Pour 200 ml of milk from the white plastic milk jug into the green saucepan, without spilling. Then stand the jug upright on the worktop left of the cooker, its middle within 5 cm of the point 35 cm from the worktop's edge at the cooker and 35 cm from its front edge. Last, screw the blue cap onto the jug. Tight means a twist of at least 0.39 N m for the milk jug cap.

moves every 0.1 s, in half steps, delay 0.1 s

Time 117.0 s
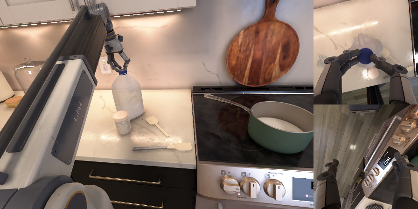C531 R609581282500600500466500594126t500425646i512574647m488574647e589525269 L455556438512597522590498457024t500519642i512479645m488477646e447506402

L500498504m500518494
L501496502t500492497i500506498m500508497
L500496500t500513502i500487501m500489501
L499494498t500528502i500474501m500476501
L501494497t500532502i500471501m500474501
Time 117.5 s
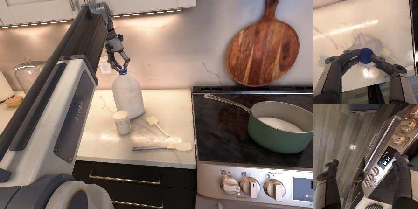C531 R608581283500600500466500594126t500425646i512574647m488574647e589525269 L455556439512597521590499456025t500520643i512480645m488476646e447505403

L502494495t500525500i500480500m500482500
L503490490t500510500
L508484486t500501500i500497500
L512478480
L517474472
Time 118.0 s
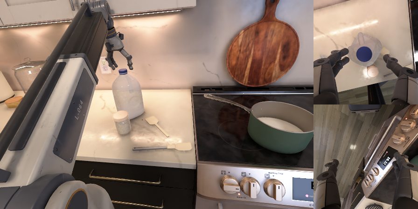C531 R608581283500600500466500594126t500425646i512574647m488574647e589525269 L456553438511597521590499456082t500551645i512452647m488452647e449503401

L523474461
L533480448
L541486439
L546488431
L547488428
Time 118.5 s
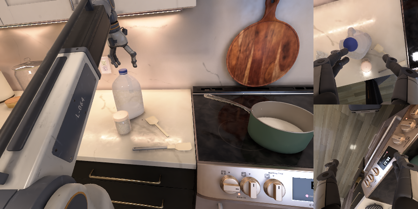C531 R608581283500600500466500594126t500425646i512574647m488574647e589525269 L464548427511597521590499456081t500549645i512451647m488452647e455499391

L549490427
L547490428
L545490433
L539490442
L530494456
